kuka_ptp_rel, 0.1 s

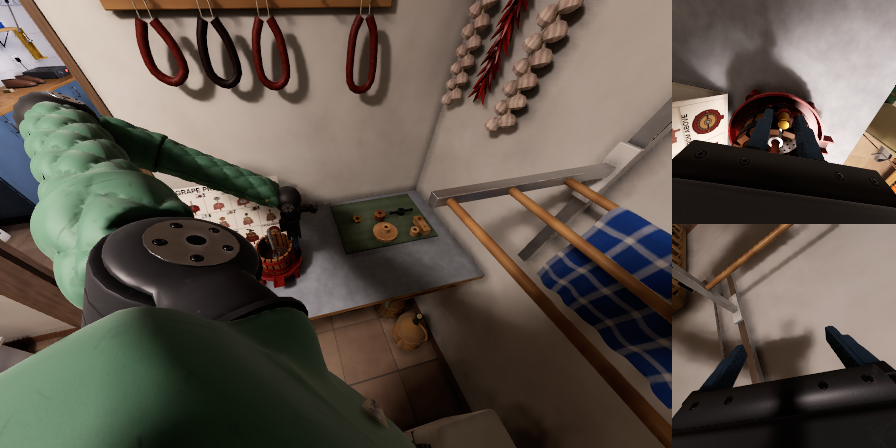R joints 58 143 -24 131 -66 68 -121, 335 -595 1638, 59 -32 -74, 67 71 23, 110. L joints 55 99 -93 128 -112 58 5, 389 572 942, 0 0 -100, -51 -86 -1, 31. Torso joints 857. Base. Head 46 46. Camera 108 60 1618, 49 50 -72, 72 -70 0

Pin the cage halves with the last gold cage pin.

L: PTP_REL {A1 0.16, A2 0.26, A3 0.35, A4 0.26, A5 0.37, A6 0.40, A7 -0.17}
